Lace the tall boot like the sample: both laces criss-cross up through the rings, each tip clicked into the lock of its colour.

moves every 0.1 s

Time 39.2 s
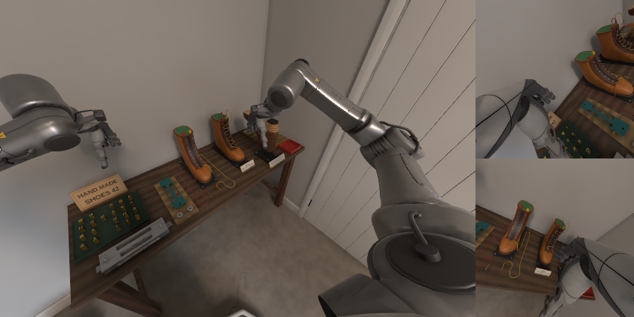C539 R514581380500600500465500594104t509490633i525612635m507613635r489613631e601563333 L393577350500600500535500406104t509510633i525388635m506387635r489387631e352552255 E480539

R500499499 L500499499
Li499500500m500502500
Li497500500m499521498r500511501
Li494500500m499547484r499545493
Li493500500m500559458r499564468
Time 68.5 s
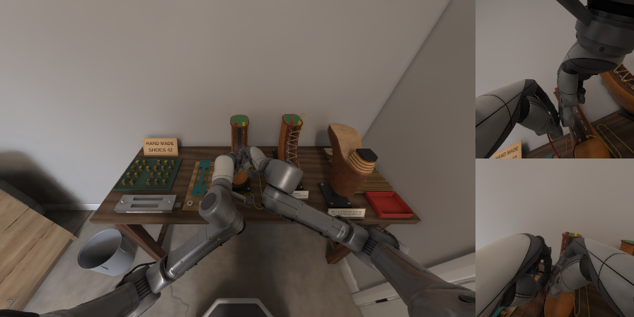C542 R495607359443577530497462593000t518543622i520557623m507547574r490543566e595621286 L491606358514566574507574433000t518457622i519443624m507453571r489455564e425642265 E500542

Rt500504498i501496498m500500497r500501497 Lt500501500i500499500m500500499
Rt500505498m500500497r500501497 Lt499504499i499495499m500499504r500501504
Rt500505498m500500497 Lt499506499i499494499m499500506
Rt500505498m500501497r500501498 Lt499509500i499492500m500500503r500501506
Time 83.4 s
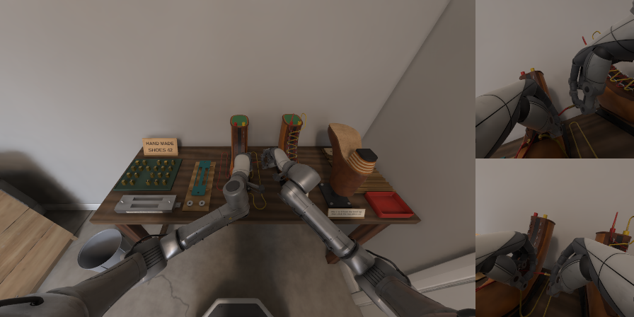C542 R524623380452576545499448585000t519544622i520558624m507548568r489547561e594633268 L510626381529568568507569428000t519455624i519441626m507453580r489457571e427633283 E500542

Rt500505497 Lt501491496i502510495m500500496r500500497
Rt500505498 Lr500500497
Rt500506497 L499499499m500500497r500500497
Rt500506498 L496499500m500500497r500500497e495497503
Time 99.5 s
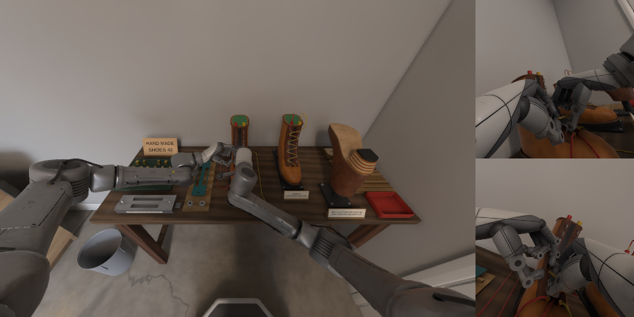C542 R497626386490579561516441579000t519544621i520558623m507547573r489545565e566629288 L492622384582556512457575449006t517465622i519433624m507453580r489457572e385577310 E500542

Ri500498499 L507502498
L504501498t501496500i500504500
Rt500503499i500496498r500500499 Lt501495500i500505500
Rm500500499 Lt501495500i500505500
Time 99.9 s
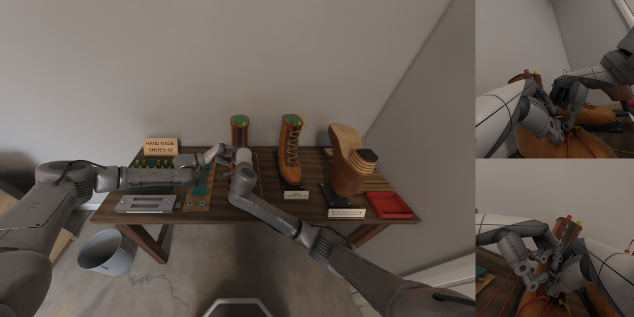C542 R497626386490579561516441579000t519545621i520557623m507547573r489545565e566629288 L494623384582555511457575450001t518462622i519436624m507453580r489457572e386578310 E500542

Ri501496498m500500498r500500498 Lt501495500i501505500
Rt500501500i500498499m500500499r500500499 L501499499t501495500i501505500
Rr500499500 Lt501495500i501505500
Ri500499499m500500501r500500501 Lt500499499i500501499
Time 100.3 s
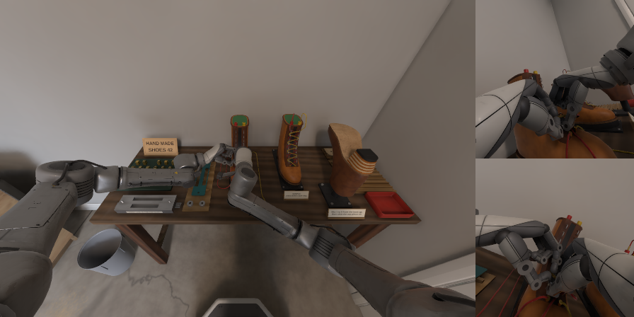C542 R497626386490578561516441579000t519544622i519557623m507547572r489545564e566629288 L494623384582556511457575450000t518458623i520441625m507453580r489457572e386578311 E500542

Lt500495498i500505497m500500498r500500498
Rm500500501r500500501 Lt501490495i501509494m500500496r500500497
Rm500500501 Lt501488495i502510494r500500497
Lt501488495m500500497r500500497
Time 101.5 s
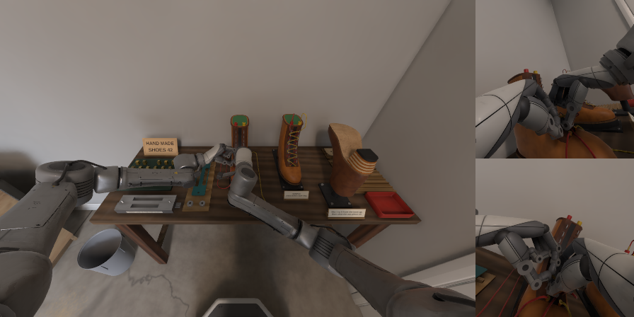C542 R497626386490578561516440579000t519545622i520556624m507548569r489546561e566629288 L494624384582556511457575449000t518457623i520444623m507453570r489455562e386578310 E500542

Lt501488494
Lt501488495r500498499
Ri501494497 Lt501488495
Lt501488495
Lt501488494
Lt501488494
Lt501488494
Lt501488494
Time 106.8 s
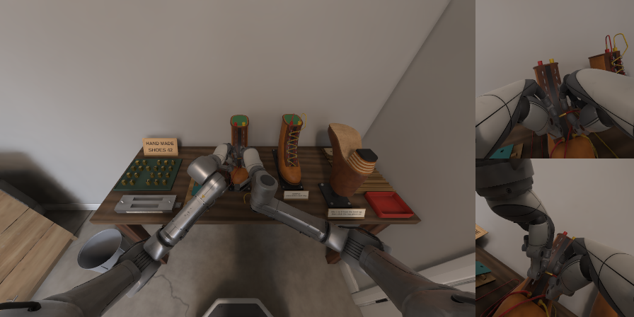C542 R501620382480567571488426566000t518539622i519562624m507547580r489544571e587625285 L494620381548579539501544410000t519456622i520443623m507452568r489453560e422635278 E500542

Rt501505500i501495500 Lt500495498
Rt501505500i501495500 Lt500495497
Rt501505500i500495500 Lt500495497
Rt501506500i500494499 Lt500495497
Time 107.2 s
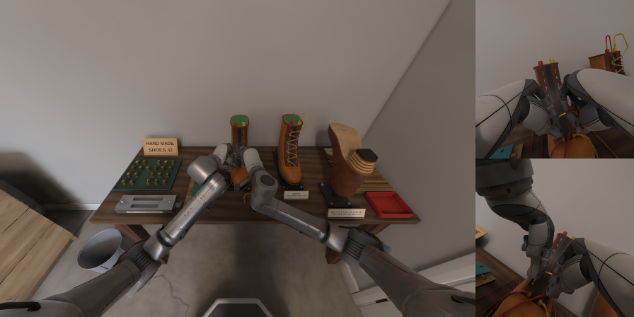C542 R501620382480567572488426566000t518542623i520559625m507547580r489544571e587625285 L494620381548579539501544410000t519456622i519443623m507452568r489453560e422635278 E500542

Rt501502499i501494498 Lt500495498
Rt501507497m500500499 Lt500495498
Rt501508497i501493497m500500497r500500497 Lt500495498
Ri501494497m500500496 Lt500495497
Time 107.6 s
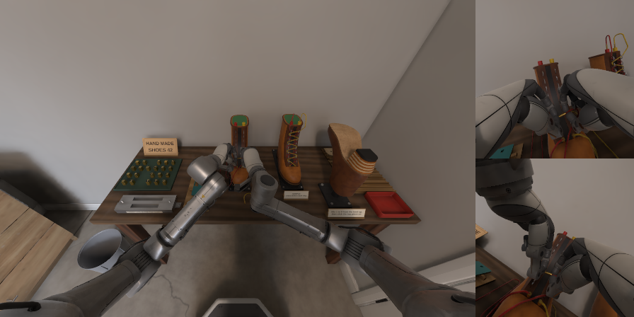C542 R501620382480567571489426566000t518542624i520558625m507547579r489544571e587625285 L494620381548579539501544410000t519456622i519442623m507452568r489453560e422635278 E500542

R499499499r500500497 Lt500495497
Rm500500497r500500497 Lt500495497
R499499499m500500497r500501497 Lt500495498
Lt500494498
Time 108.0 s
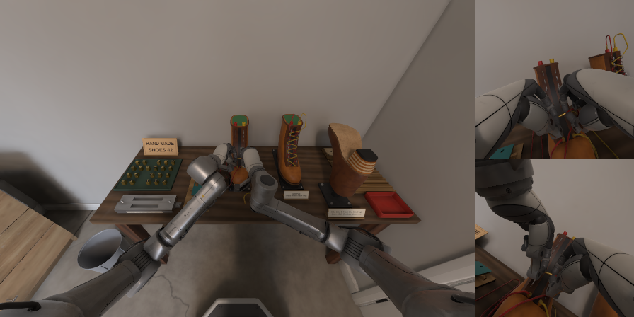C542 R501620382480567571489426566000t518542624i520558625m507547576r489544567e587625285 L494620381548579539501544410000t519456622i519442623m507452568r489453560e422635278 E500542

R499499499 Lt499494498
Lt500493497i501503499
Rt501509497i501492496m500500499r500500499 Lt500492496i501505498
Rm500500498 Lt500491496i501506498
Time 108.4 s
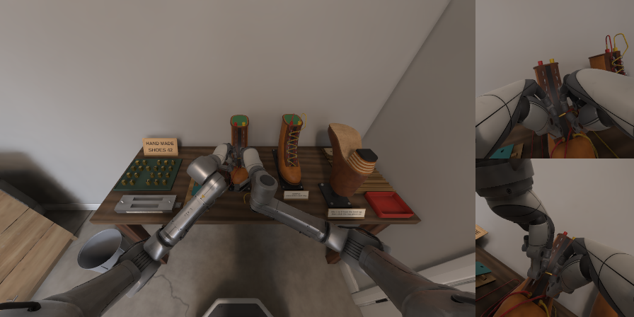C542 R501620382480567571489426566000t518542624i519558625m507547574r489545565e587625286 L494620381548579539501544410000t519456622i520442623m507452568r489453560e422635278 E500542

Rt501510496r500501498 Lt500490495i501507497
Ri501491495m500501497r500501498 Lt500489495i501508497
Ri502491495r500501497 Lt500492496i501506497
Rm500501497 Lt500498499i500502499
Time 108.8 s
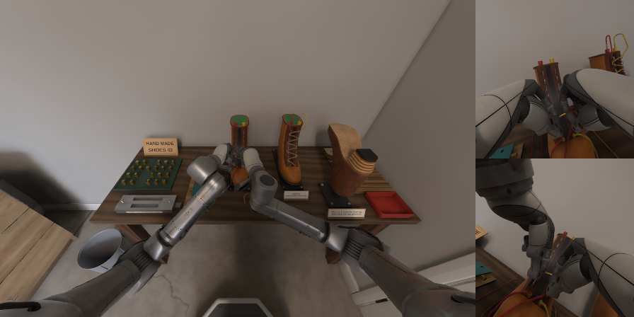C542 R501620382480567571489426566000t518542624i519558625m507548571r489546563e587625285 L494620381548579539501544410000t519456622i519443623m507452568r489453560e422635278 E500542

Rr500501498 Lt500501500i500499500
Rt501510496m500500498
Rt501510496 Lt500501500i500498500
Rt501508497i501493496 Lt500501500i500498500
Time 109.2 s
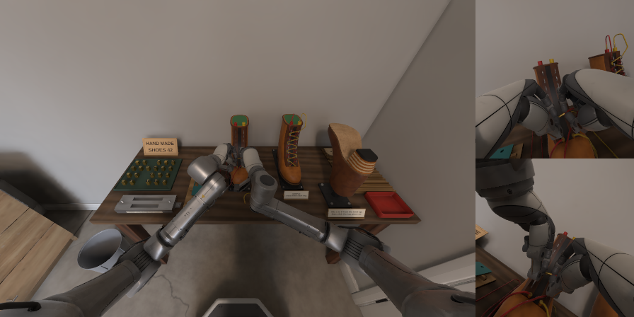C542 R501620382480567571488426566000t518542624i520558625m507548568r489547561e587625286 L494620381548579539501544410000t518457622i519442623m507452568r489453560e422635278 E500542

Ri500494497m500500502r500499502 Lt499504500i499496500
Rm500499504r500498503 Lt499508499i499493500m500501504r500502503
Lm500501506r500503507
Rt501507498m500500503r500499502 Lt499504500m499500506r500503507
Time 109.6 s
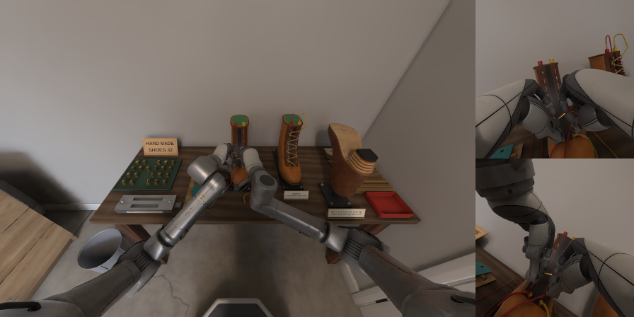C542 R501620382480567571488426566000t518542623i519558625m507548571r489545563e587625286 L494620381548579539501544410002t518463622i519437623m507452570r489454562e422635278 E500542

L499498499m499500507r500501506
Rr500500501 L496496497m499500506r500500504
R500499499500501500500m500500501 L493493496499501500500m500501504r500500503
R500497497499504500500 L487489494497502499500m500500502r500500502
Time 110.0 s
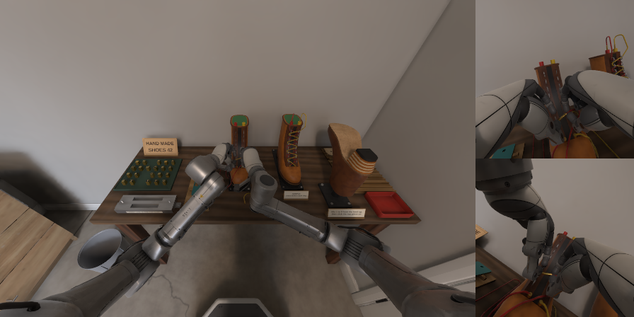C542 R501620382481567572489426566000t518542624i519558625m507548572r489545565e587625286 L492619381548579538500543410005t517465622i519434623m506453579r489456570e420635278 E500542

R499495495497508499500 L483486494492503499500m500500502
R499493493495514498500 L481489496485506498500
R500492493493520497500 L481494500479509497500
R501495495492523497500t501508497i501493497e456504510 L481501505476511497500
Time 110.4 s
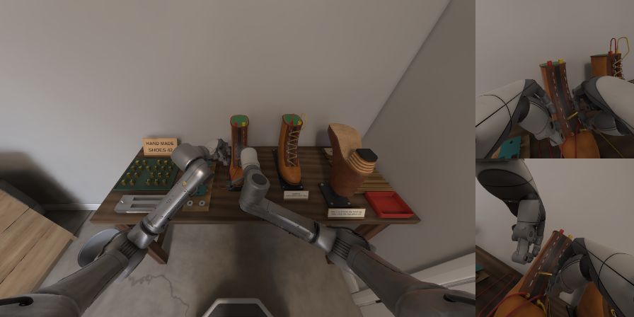C542 R502618380492571570498430571000t518542624i519558625m507547573r489545565e577628287 L486615379552582523495529404005t517465622i519434623m507453580r489456571e410627286 E500542

R502499498492522497500e457501511 L483505509476511497500
R501504501494517498500t501509496i501492496m500500499r500500499 L489507510480509498500
R500507504496512498500t501510497m500501498r500501498 L496507508486506499500
R500506504498507499500t501509497m500500497 L501505505493503499500
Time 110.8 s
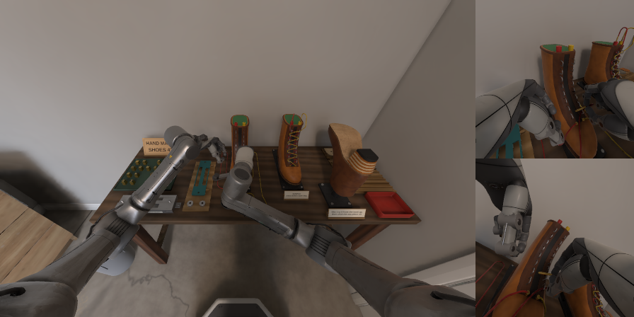C542 R503620380514578561518438576000t518542623i519558625m507548572r489545564e563628290 L481619381556581486481497402005t517465622i519434623m507453580r489456571e405617295 E500542

R499504503t501507498i501494498m500500499 L503503502
R499502501i501494497m500500501r500499501
hold
Rm499500502r500499502
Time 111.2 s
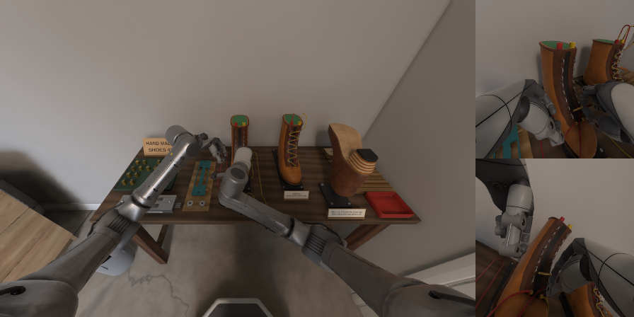C542 R503621381516579560519438576000t518542624i519558625m507548572r489545564e561628290 L481620382557581484480495402005t517465622i519434623m507453580r489456571e405616296 E500542

L501499500
hold
Rm500500501
R501499499
hold
R501499499
hold
R501499499
hold
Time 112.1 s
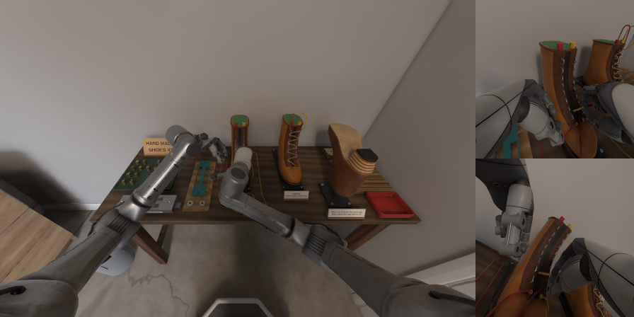C542 R503621381516579560519438576000t518542624i519558625m507547573r489545565e561628290 L481620382557581485480495402005t517465622i519434623m507453580r489456571e406616296 E500542

R501499502501500499500 L501500499501500500500
R501500507502499498500 L502501500504500501500
R499501508503499497500 L503502501506500501500
R498502506503499497500 L503503501506499500500
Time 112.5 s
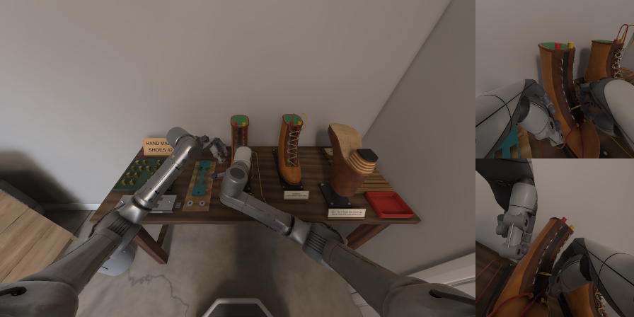C542 R503622384518576562516435574000t518542624i519558625m507547573r489545565e561628291 L482621383556582489480501402005t517465622i519434623m507453580r489456571e406617295 E500542

R497502503501497500500 L503503501506499500500
R497502502500495505500 L502502500506500500500
R497503502499493510500e512501497 L503502501507500500500
R498504502499491512500 L503502501507500500500
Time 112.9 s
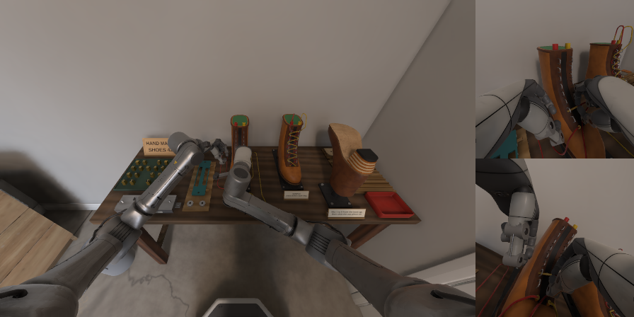C542 R501623386506577563516437576000t518542624i519558625m507547573r489545565e564628291 L483622384556583497481510402005t517465622i519434623m507453580r489456571e407620293 E500542

R497504502499491511500 L503503501506500500500
R495503501499493509500 L503503501506500500500
R494502501499494507500 L503503501506500500500
R494501501499496505500 L502503501506500500500
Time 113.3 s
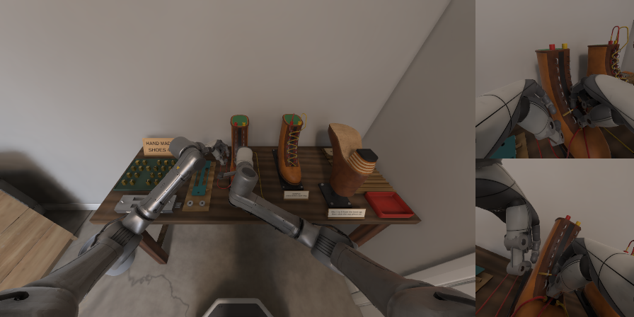C542 R498625387490578561515440579000t518542624i519558625m507547573r489545565e568629289 L484624385556583505481518404005t517465622i519434623m507453580r489456571e407623290 E500542

R496500500500498503500 L502502500505500500500
R498500499500499502500
hold
hold
hold
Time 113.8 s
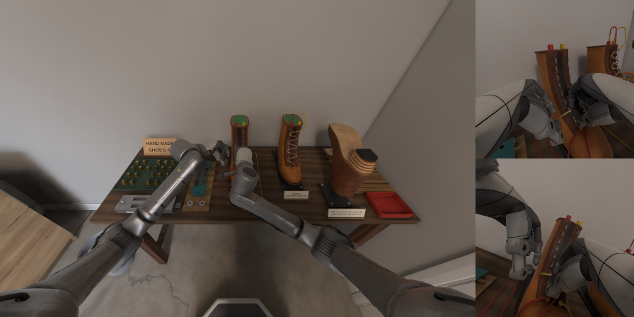C542 R497625387488578561516441579000t518542624i519558625m507547573r489545565e568629288 L484624386556582507481522404005t517465622i519434623m507453580r489456571e408624289 E500542

Rt501508497i501493497
hold
Rt501509497i501492496m500500499r500501499 L499499500
Rm500501498r500501498
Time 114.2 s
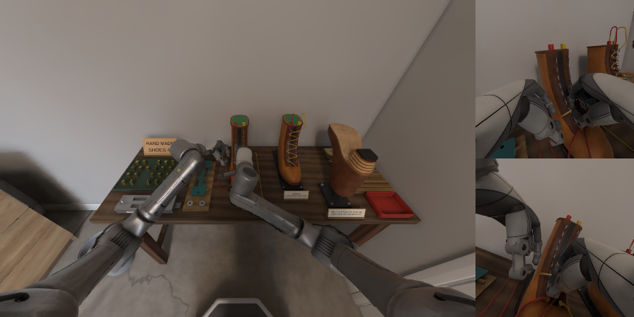C542 R497625387488578561516441579000t518543624i519558625m507547573r489545565e568629288 L484624386556582507481522404005t517465622i519434623m507453580r489456571e408624289 E500542

Rt502510496i502491495m500500497r500501497
Rt501510496m500500497r500501497
Rm500501497
hold
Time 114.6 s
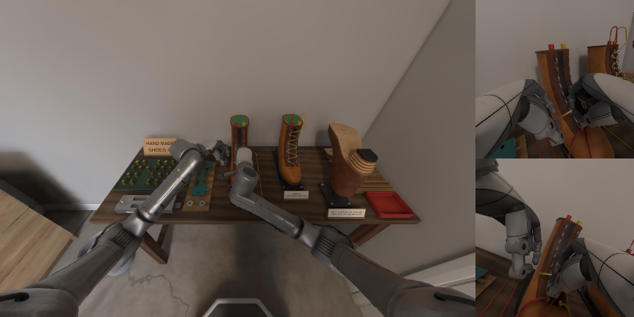C542 R497625387488578561516441579000t518543623i520558625m507548569r489546561e568629288 L484624386556582507481522404005t517465622i519434623m507453580r489456571e408624289 E500542

Rr500500499 L501499499501499499500
L501500498505499496500
L502502498510498491500
R500499499i501491496 L503505498516498486500
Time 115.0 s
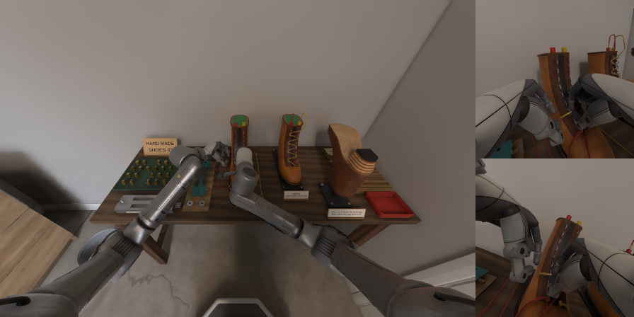C542 R497625387488578561516441579000t518543623i520558625m507549568r489546560e568629288 L485624386563576517485533407005t517465622i519434623m507453580r489456571e409628284 E500542

L504506498520497484500
Rt501509497 L505507499521496483500
Ri501492496r500500501 L506506499519497484500
Rt501507497i501494497m500499502 L507505499514498488500
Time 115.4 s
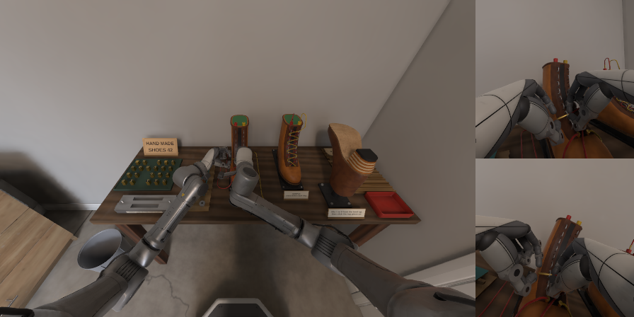C542 R497625387488578561516441579000t518543624i519558625m507549568r489546561e568629288 L487626387577552537499559419005t517465622i519434623m507453580r489456571e414637271 E500542

Rm500499503r500499503 L507503499508498492500
Rm500499504r500499503 L507501500
Rr500499503 L505500500501500499500t500498500i500502500
Rm500500502 Lt501495500i500504500
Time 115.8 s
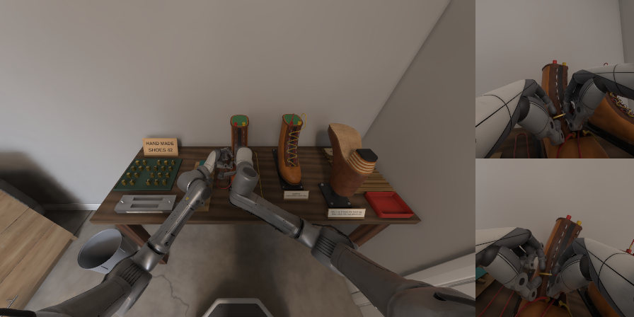C542 R497625387488578561516441579000t518542623i519558625m507547572r489545564e568629288 L490627387579547540503563422004t517464622i519434623m507453580r489456571e417639269 E500542

hold
Lt501495500i501504500
Rt501507498 Lt501495500i501505500
Rm500500501 Lt501495500
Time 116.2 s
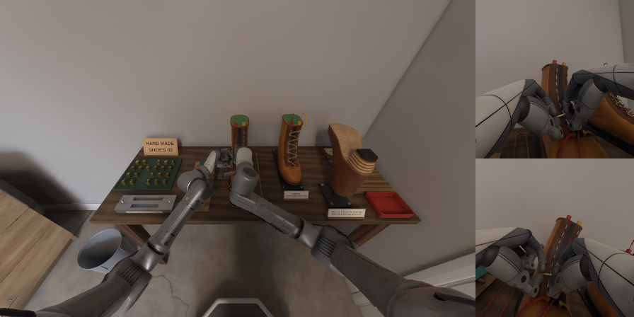C542 R497625387488578561516441579000t518542623i519558625m507547572r489545565e568629288 L490627387579547540503563422000t518458622i520439624m507453580r489456571e417639269 E500542

Lt501495500i500505500
Lt500499499i500501499
Lt500496498i500505497m500500498r500500499
Lt501492496i502508495m500500496r500500497
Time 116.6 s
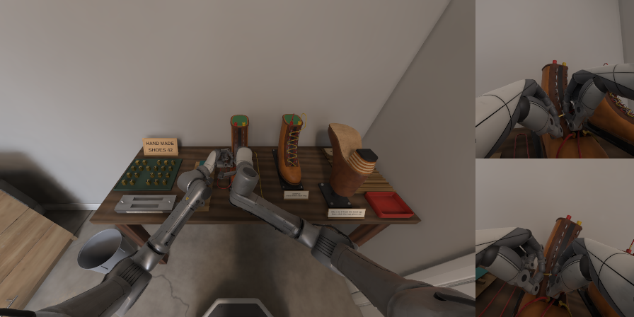C542 R497625387488578561516441579000t518542623i519558625m507547573r489545565e568629288 L490627387579547540503563422000t519456622i519441623m507453579r489456570e417639269 E500542

Lt501492497
Lt500492497i501507497m500500497r500500497
Lt500495498i500505498m500500497r500500497
Lt500496498i500504498m500500497r500500497
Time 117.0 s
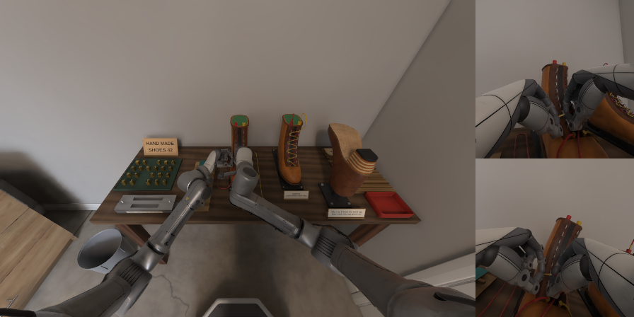C542 R497625387488578561516441579000t518542623i519558625m507547573r489545565e568629288 L490627387579547540503563422000t519456622i519442623m507453575r489456567e417639269 E500542

Rt501508497i501493497 Lt500496498m500500497r500499497
Rt501507497i501494497 Lt500496498m500500497r500499497
Rt500503498i500498498m500500502r500499502 Lm500500497r500499497
Rt500496499i500504499r500499505
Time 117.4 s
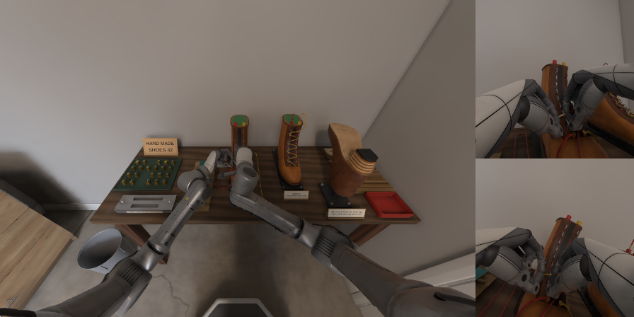C542 R497625387488578561516441579000t518542623i519559624m507547574r489544566e568629288 L490627387579547540503563422000t519456622i519442623m507453571r489455563e417639269 E500542

Rt499493499i499508499m500500502r500499506 Lm500499498r500499498
Rt499492500m500500502r500499505
Rt499493500i499505500m500500502
Rt499495500m499500502
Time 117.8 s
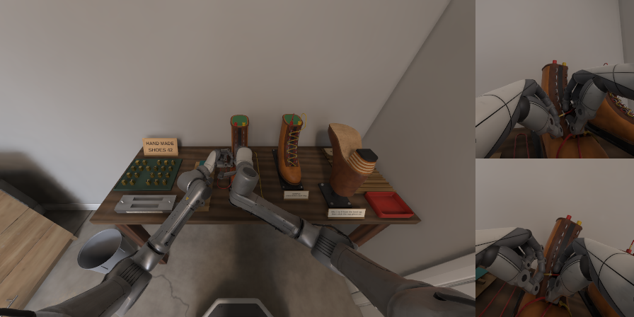C542 R497625387488578561516441579005t517535622i518566624m507547576r489543571e568629288 L490627387579547540503563422000t519456622i519442623m507452570r489454561e417639269 E500542

Rm499500502
Rm500500502
R501497497m500500502 L499499499
R501494495i500498499m500500502 L496498499500499501500
R500490492501499500500t500504499i501495498m499500500r500501498 L491497498500497504500
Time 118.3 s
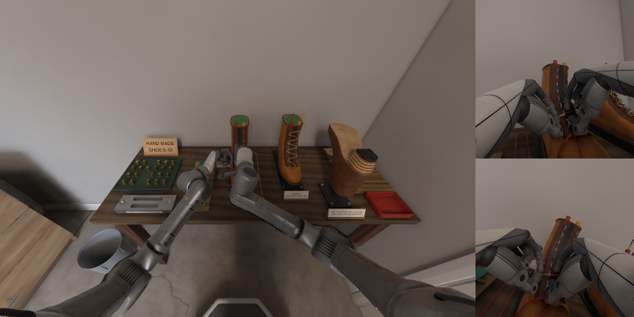C542 R497624386488578561516441579008t517533622i518567624m507547579r489543571e568629288 L489627387578547541503563422000t519456622i519442623m507452570r489454561e417639268 E500542

R498488490502498501500t500506499i501494498m500500496r500500497 L486496496500495508500
R494489489505493502500t500499500i500501500m500500499r500500499 L481492493499491512500
R489491490508488504500t500499501m500500503r500500502e518499496 L477488491499489515500e510506490
R485495493510485506500m500500502r500500502 L475486489499488516500t501495498m500500499r500499500e501503493
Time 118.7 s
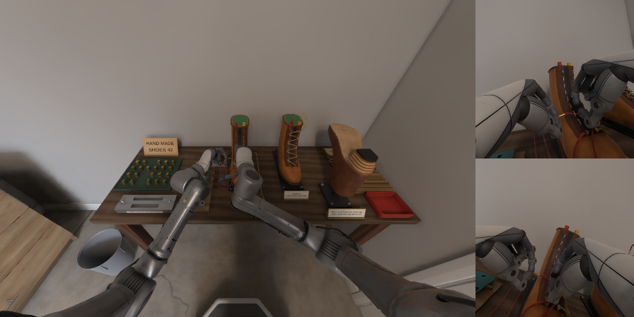C542 R494621383481575564511437577003t517536622i519564622m507547577r489543569e572629287 L482625386567557547502562422000t519456622i519442623m507452570r489454561e421641264 E500542

R483499496509486505500m500500502 L476486490499489515500t501493498i501505498r500499499e494500498
R486501498505491503500i500500501 L482489492499492511500t501492497i501506497m500499498e493498501
R491501500502496502500m500500501 L489493495500495507500t501491496i502508496e493498502
R496500500 L496496497500498503500t501494497i501506497
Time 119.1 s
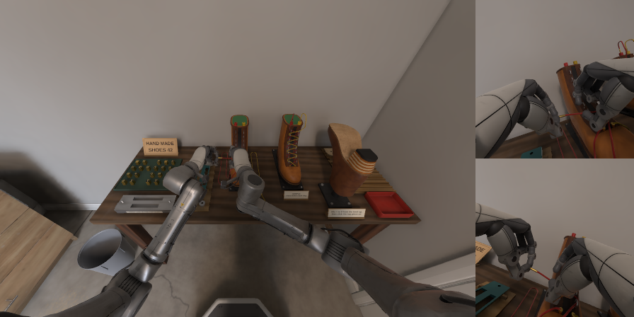C542 R487620382467567567503430571006t517535622i519566624m507547579r489544571e575629286 L472620382547569555501562421000t519455622i520441623m507451568r489453560e418641263 E500542

L499498499t500496498i500504498
R500499499 Li500504498
Lm500500501
R500500500 Lr500500501
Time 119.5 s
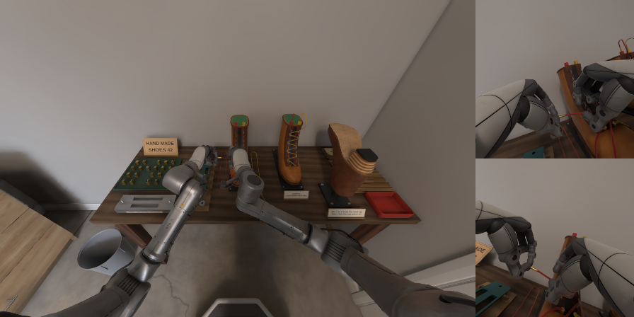C542 R487620382466566567503430571006t517535622i519566624m507547580r489544571e575630285 L472620382546570555501561421000t519455622i519441623m507451568r489453560e418641263 E500542

R499501501
R498502503501500499500
R498505506501500498500
R497506507500501498500
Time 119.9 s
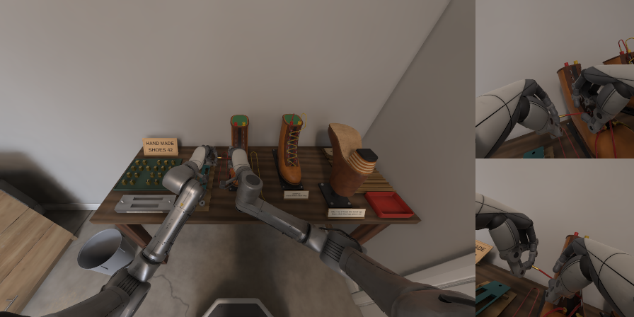C542 R486622384467566567502429571006t517535622i519566624m507547580r489544571e574629286 L472620382546570555501561421000t519455622i519441623m507451568r489453561e418641263 E500542

R497505506
R499503504
hold
R500499499
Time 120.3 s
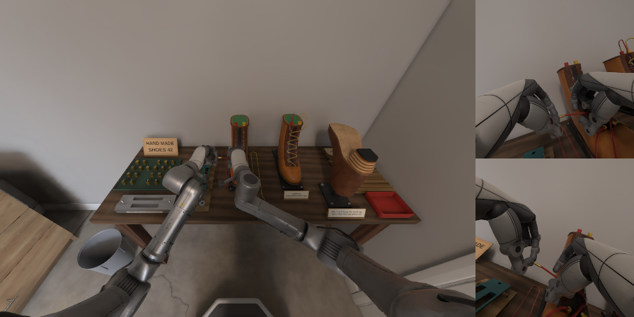C542 R485623386468567567502430571006t517535622i519566624m507547580r489544571e572629287 L472620382546570555501561421000t519455622i519441623m507451568r489453561e418641263 E500542

Rt500501500i500499500
Rt501504500i500495500
Rt501505500
Rt501505500i501494500
Rt501505500i501494500
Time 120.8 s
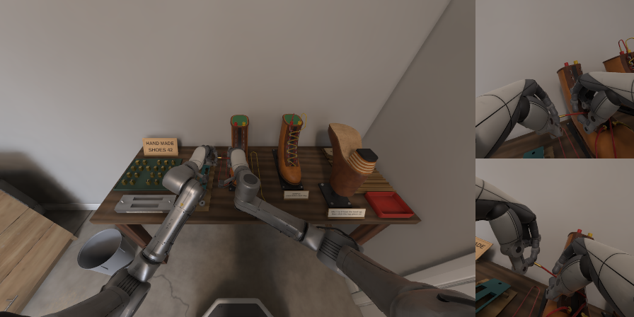C542 R485623386468567567502430571000t518539622i519563624m507547580r489544571e572629287 L472620382547570555501561421000t519455622i519441623m507451568r489453561e418641263 E500542

Rt501505500i501494500
Rt501505500i500495499
Rt501506500i501494499
Rt501507499i501494498
R503500500t501504498i501496498
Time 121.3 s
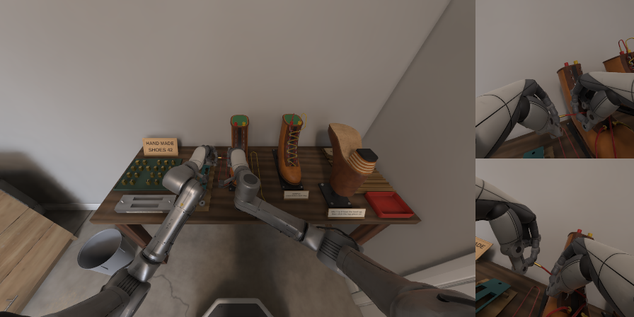C542 R485623386468567567502430571000t518543624i520558626m507547580r489544571e572629287 L472620382547570555501561421000t519455622i519441623m507451568r489453561e418641263 E500542

R506500500t501508497i501492496m500500499r500500498
R506500500t501509496i501490495m500500496r500500497 Lt501495498i501505498
R504500500r500500497 Lt501494498i501506497
Rm500500496r500500497 Lt501493497i501507496r500500499
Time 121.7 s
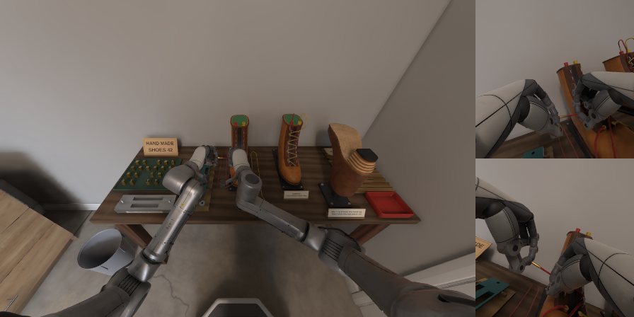C542 R487624386468567567502430571000t518544623i519557625m507547577r489544569e573629286 L472620382547570555501561421000t519455622i520441624m507451568r489453561e418641263 E500542

Rt501509497m500500497r500500497 Lt501491496i501508495m500500499
Rt501509497m500500497r500500497 Lt501492496
Rt501509497m500500497r500501497 Lt501496498i501504498m500500499
Rt501508497m500500497r500501497 Lt500501500i500499500m500500501r500500501
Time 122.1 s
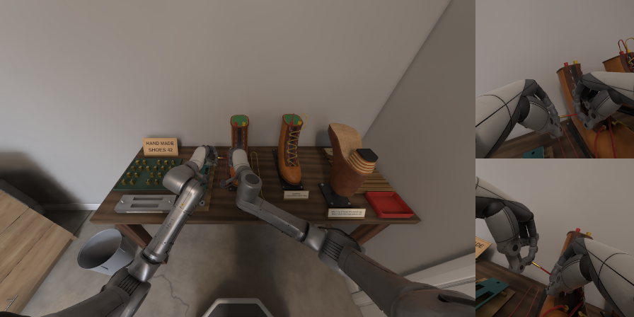C542 R487624386468567567502430571000t518544623i519557625m507547573r489544565e573629286 L472620382547570555501561421000t519455622i519441623m507451568r489453560e418641263 E500542

Rm500500497r500501497 Lm500500501
Rm500500497r500501497 Lt500501500
Rm500501497 Lt499505500i499496500m500502503r500502504
Rr500501498 Lt499508500i499493500m500501504r500503507
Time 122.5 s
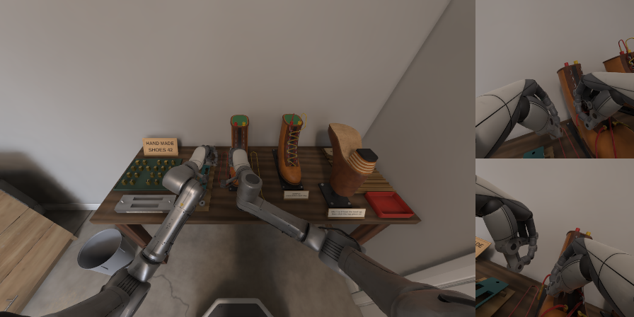C542 R487624386468567567502430571000t518544623i519557625m507547569r489545561e573629286 L472620382547570555501561421000t518457622i519440623m507452569r489454562e418641263 E500542

Rr500501499 Lt499508500m500501508r500503507
Rm500501499 Lm500500505r500501506
hold
Lm500500502r500500502
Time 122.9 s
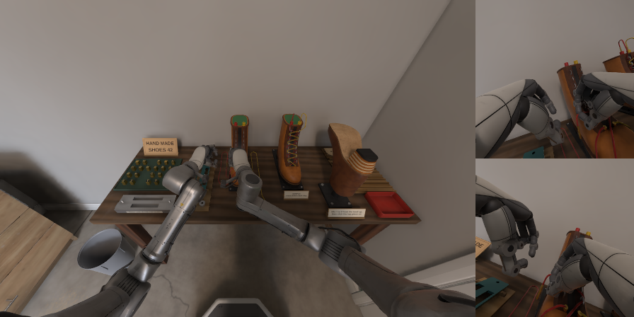C542 R487624386468567567502430571000t518544623i519557625m507549568r489546560e573629286 L472620382547570555501561421005t517465622i518433624m507453576r489457570e418641263 E500542

L498498498m500500502r500500501
R499497498 L495496497m500500502
R497493496501500499500 L489495493501501502500m500500502
R495489495503499498500 L484494489503502505500m500500502
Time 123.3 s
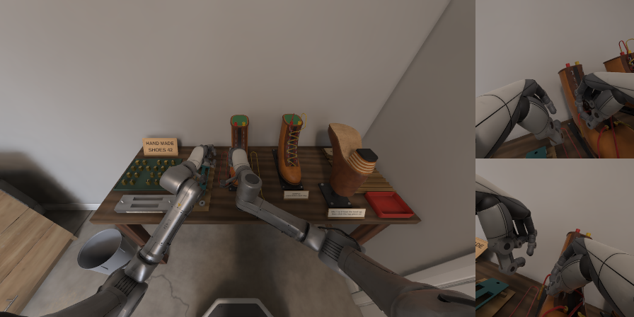C542 R486623385469567568502429571000t518544623i519557625m507549568r489546560e573629286 L469619381546570555500562421005t517465622i518433624m507453578r489457571e415641262 E500542

R491483495507499495500 L482494484507504511500m500500502
R488476496510498493500e497492511 L484495480510507517500m500500502
R486470496513498491500e498489515 L486497477513510522500
R486467496514497490500 L487499476514511524500
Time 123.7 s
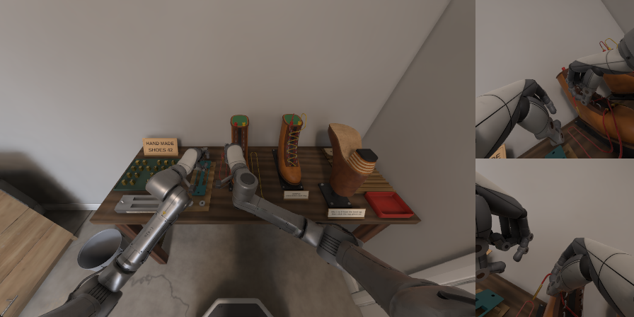C542 R482613384473560576493421560000t518544623i519557625m507549568r489546560e572627290 L462617374535571561477569432005t517465622i518433624m507453580r489456571e399637257 E500542

R489464497514497490500 L492500478515511525500
R493461498514497491500 L499500480515512525500
R496458498513497491500e505482519 L506500483515512525500
R498454499513498491500e507478521 L511499485515512525500
